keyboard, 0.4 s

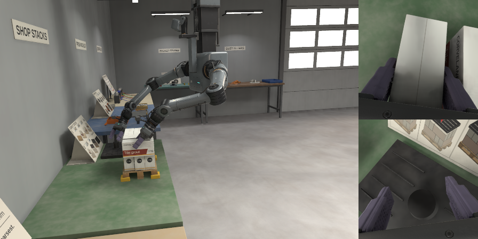R -516 580 2006, -41 75 -52, -79 0 62, 80. L -269 479 1509, -65 76 -9, -13 0 99, 65. Base. Camera 688, -1 22 98, 100 4 0

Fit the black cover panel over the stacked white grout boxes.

R> f9 w1 L> d1 r7 w1 i1 l3
